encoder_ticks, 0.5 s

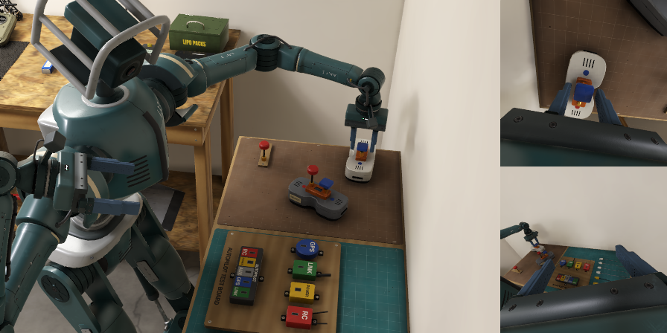R joints 25 69 59 139 -64 90 20, 261 -279 461, 79 54 -29, 58 -81 8, 110. L joints 87 65 -92 67 -89 85 -80, 497 514 92, 0 0 -100, -99 -15 0, 44. Torso joints 411. Base. Camera 774 -985 1162, -30 73 -61, 92 39 1
2328,2834,2718,3627,1321,3072,2281,110,3040,2793,997,2814,1032,3013,1142,44,411,0,0,2048

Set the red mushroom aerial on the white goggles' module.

2329,2834,2720,3628,1322,3072,2282,110,3080,2873,1014,2954,994,3027,1252,48,411,0,0,2048
